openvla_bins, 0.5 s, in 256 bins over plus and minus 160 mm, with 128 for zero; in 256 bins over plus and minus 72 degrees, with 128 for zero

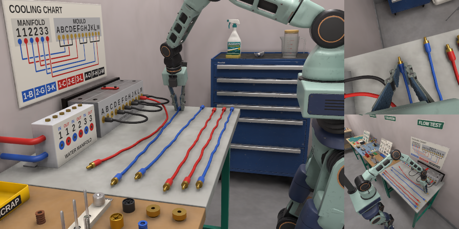R 32 -39 1488, 13 80 58, 96 4 -26, 16. Base. Camera 398, -3 -96 -28

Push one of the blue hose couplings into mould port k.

124 88 116 127 116 125 0 128 128 128
